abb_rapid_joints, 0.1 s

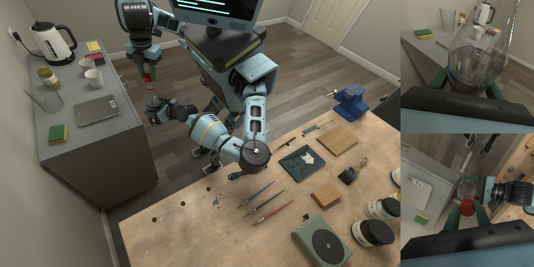R joints 142 -1 -81 71 -67 105 -145, 447 68 304, 0 1 -100, -68 74 1, 33. L joints 102 58 -86 134 -130 28 32, 451 61 123, 43 -80 -41, -88 -47 0, 72. Torso joints 413. Camera 601 672 755, -35 -49 -80, -86 50 7
T_ROB_R: MoveAbsJ [142.3,-1.5,-80.7,70.8,-67.0,105.2,-144.9], vmax, fine, tool0;
T_ROB_R: g_MoveTo 33.0;
T_ROB_L: MoveAbsJ [101.8,57.9,-86.1,134.1,-130.2,27.6,32.0], vmax, fine, tool0;
T_ROB_L: g_MoveTo 71.7;
Set_torso [413.3];

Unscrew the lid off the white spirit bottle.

T_ROB_R: MoveAbsJ [142.4,-1.5,-80.6,70.7,-67.0,105.3,-144.9], vmax, fine, tool0;
T_ROB_R: g_MoveTo 0.0;
T_ROB_L: MoveAbsJ [101.8,58.0,-85.9,134.4,-130.6,28.0,32.4], vmax, fine, tool0;
T_ROB_L: g_MoveTo 69.2;
